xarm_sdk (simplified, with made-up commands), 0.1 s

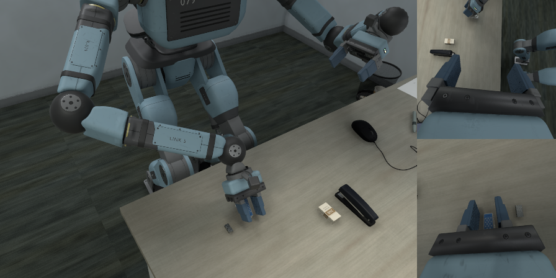R 701 -203 39, 71 -4 -70, -6 -100 0, 33. L 578 199 294, 1 -79 -61, -99 6 -9, 94. Camera 1047 -586 751, -61 41 -67, 54 84 3
right.set_servo_cartesian([701.2, -202.6, 38.8, -179.9, -45.3, -3.2])
right.set_gripper_position(298)
left.set_servo_cartesian([577.6, 199.4, 293.8, -171.7, -52.0, -100.1])
left.set_gripper_position(850)

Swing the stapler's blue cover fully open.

right.set_servo_cartesian([689.8, -201.9, 41.3, -179.8, -54.5, -3.3])
left.set_servo_cartesian([577.4, 199.3, 293.8, -171.7, -52.0, -100.1])
